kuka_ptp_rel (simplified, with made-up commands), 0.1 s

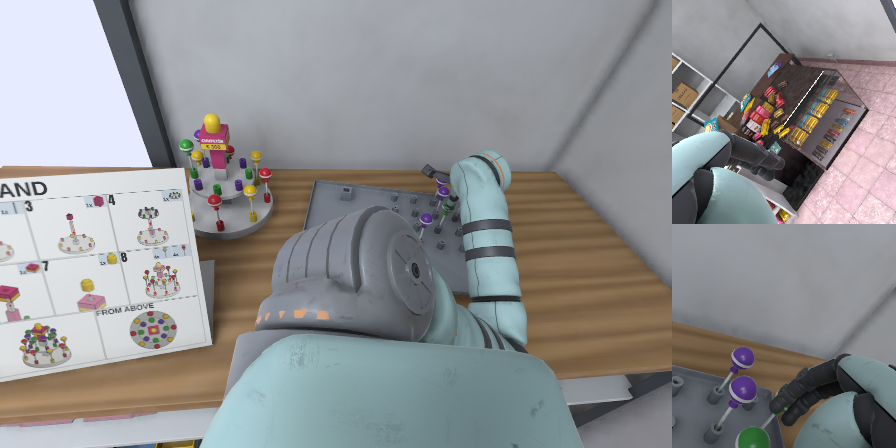R joints -40 7 95 112 53 -90 68, -206 -675 116, 8 -26 -96, -55 -81 18, 34, tips 13 16 104, 20 63 105, 6 63 105. L joints 106 93 -55 112 135 -113 84, 414 293 456, 1 0 -100, -100 0 -1, 81, tips 13 10 103, 18 -89 104, 3 -90 105. Torso joints 282. Base. Head -85 44. Camera 41 -82 564, 1 -72 -69, -99 -9 8

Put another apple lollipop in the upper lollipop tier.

R: PTP_REL {A1 0.18, A2 -0.04, A3 -0.15, A4 -0.24, A5 -0.38, A6 0.40, A7 -0.21}
R: GRIP(34.2)
